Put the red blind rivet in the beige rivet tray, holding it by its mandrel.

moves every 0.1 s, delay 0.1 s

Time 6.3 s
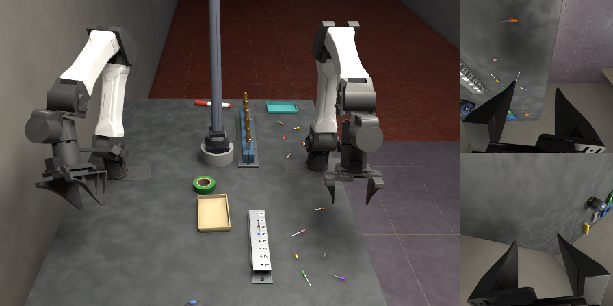C534 R422669444521576439585454472075 L575671451502590456599493489075

hold
L498500500500498502500
L494501500501496505500
L488502499503493509500
L484502499505489513500
L480502498506486516500
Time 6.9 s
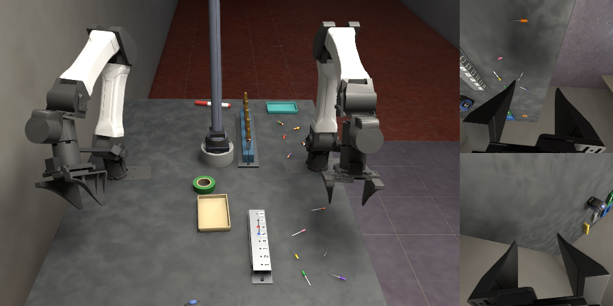C534 R422669444521576439585454472075 L572672451497591458600501496075

L476502499508483518500
L475502500509481519500
L475502500511480519500
L473502500512480519500
L475501499513480518489
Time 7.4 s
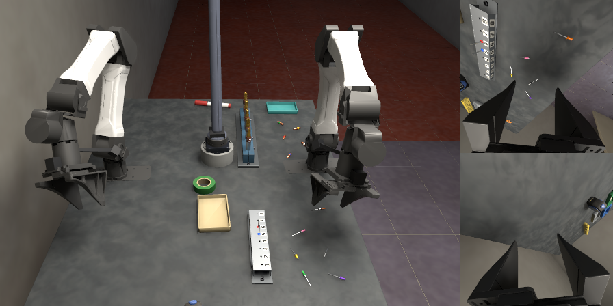C534 R422669444521576439585454472075 L560673451480593468592529527075

L476500499513480517500
L476500498514480517485
L476500499515480516500
L476500499516480515486
L476500498517480515500
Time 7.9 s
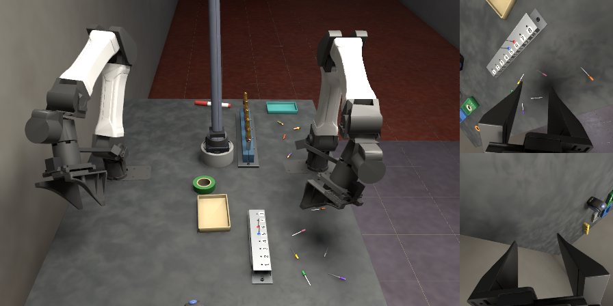C534 R422669444521576439585454472075 L548674450463591480566541563040

L476499497518481514489
L476498497518481514500
L477498497519481513492
L478499498520481512500
L479500499521482511500
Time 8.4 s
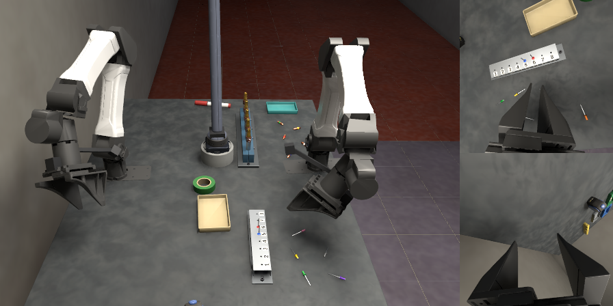C534 R422669444521576439585454472075 L537673449447584491531529590018

L480500499520483510500
L483501500518486509500
L487502500515489507500
L490502500512492505500
L494501500507495503500
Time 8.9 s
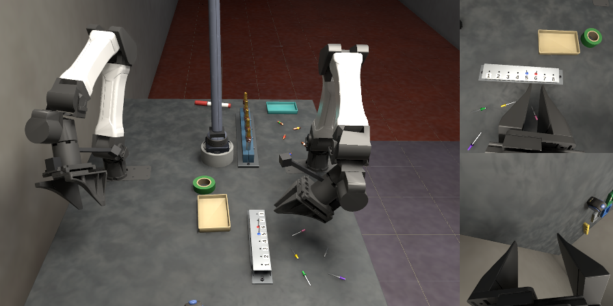C534 R422669444521576439585454472075 L529673448436577500505504600018

L496501501
hold
L499501501501500500500
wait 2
L496504500
L490511501500501501500
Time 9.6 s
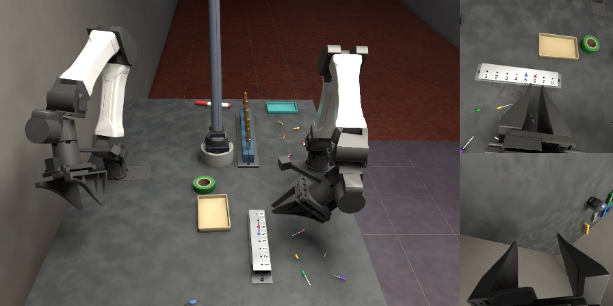C534 R422669444521576439585454472075 L528673448435576501502500600018

L486518502
L483522502500501501500
L483521501
L484519501
L489515501500500500500
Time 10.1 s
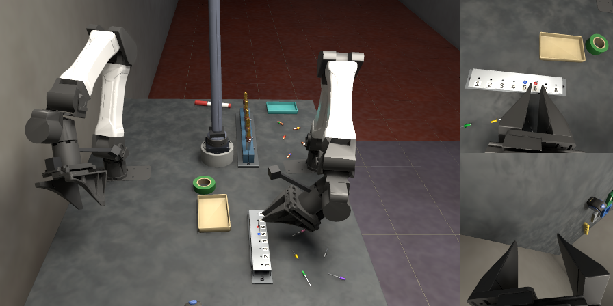C534 R422669444521576439585454472075 L522680448434576501503501600018

L494511501
L497508501
hold
hold
L500502501
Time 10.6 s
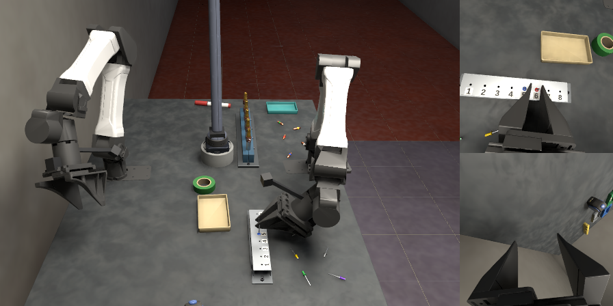C534 R422669444521576439585454472075 L518685448434575501503502600018

L499499502
L498497503501500499496
hold
hold
L500498500499500500500
L500498500499500500486
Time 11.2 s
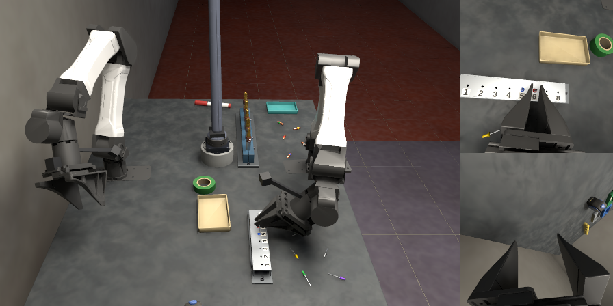C534 R422669444521576439585454472075 L518684449434575501503501600014

hold
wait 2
L500497500
L500493500
L499488501
L499483500
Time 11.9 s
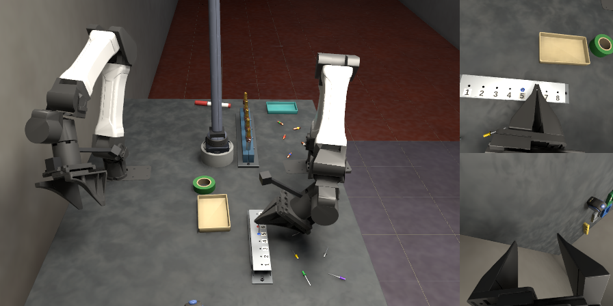C534 R422669444521576439585454472075 L518683448434575501503502600001

L494483504500501499500
L484486510499503496500
L473490517498507493500
L465494521498510490500
L462499523498511488500
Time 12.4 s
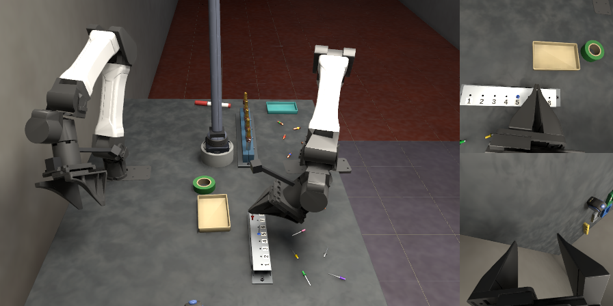C534 R422669444521576439585454472075 L512677452438578503508502600001

L462503524497511488500
L466507522497510489500
L472511519499508491500
L483510512500505494500
L492506506
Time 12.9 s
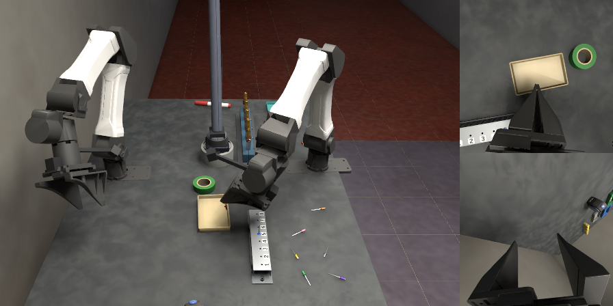C534 R422669444521576439585454472075 L495679463454588510526503597001

hold
hold
L498506501
L496512502
L496515502
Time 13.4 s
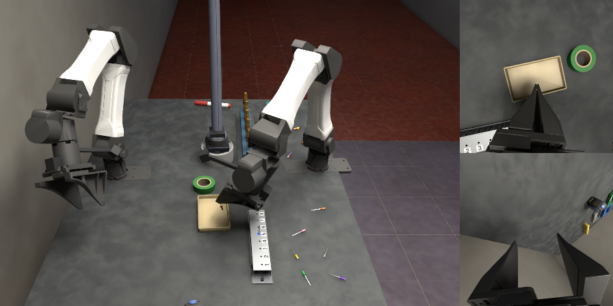C534 R422669444521576439585454472075 L492681464456589511528502596001

L498515503
L499511502
L500508501
L500505500
hold
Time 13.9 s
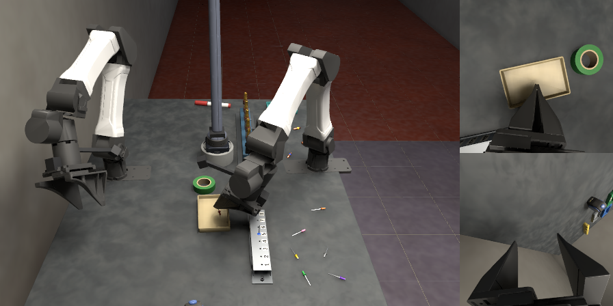C534 R422669444521576439585454472075 L491686465456589511528502596001

hold
L501503500500500499515
hold
hold
hold
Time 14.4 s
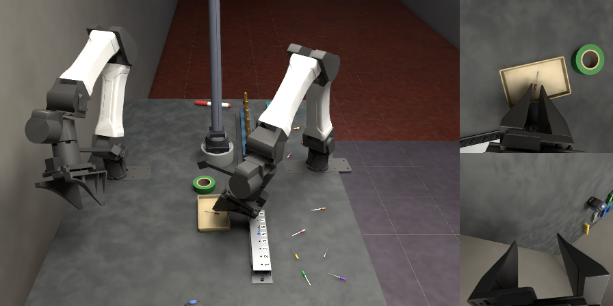C534 R422669444521576439585454472075 L491686465456589510528503596016

L500503501500500499506
L501498501501500500500
L503490500501500502526
L506477499502500506500
L509465496503500511531
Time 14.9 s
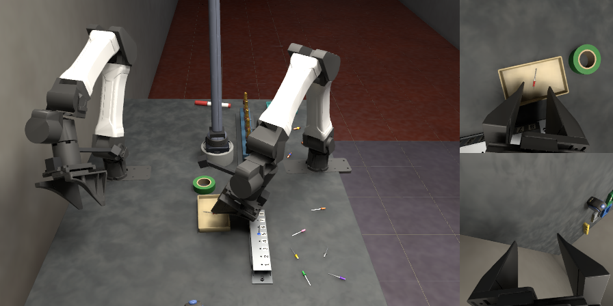C534 R422669444521576439585454472075 L492684465455588512528501596048

L512462494503500514500
L511467495503500513500
L508479498502500509500
L503489499
hold
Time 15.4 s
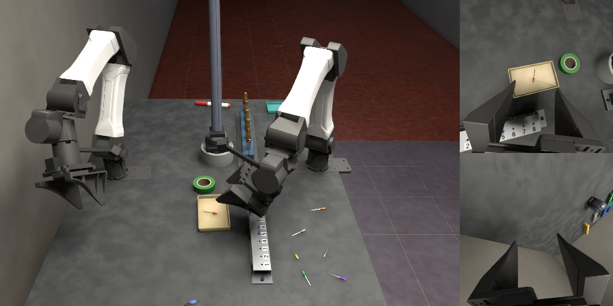C534 R422669444521576439585454472075 L497671464440578516527501596075

hold
hold
hold
hold
hold
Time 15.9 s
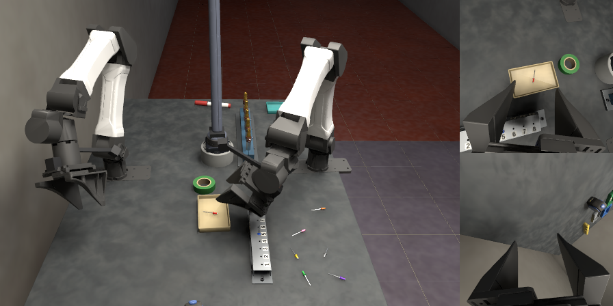C534 R422669444521576439585454472075 L497671463440578516527501596075

hold
hold
hold
hold
hold
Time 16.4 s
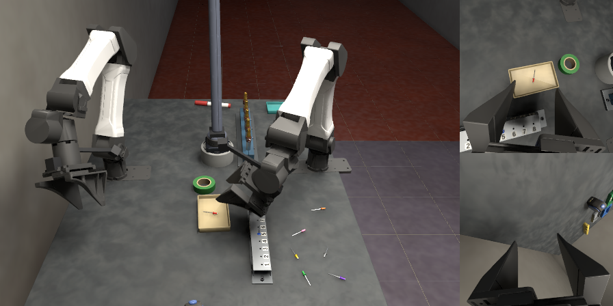C534 R422669444521576439585454472075 L497671463440578516527501596075

done
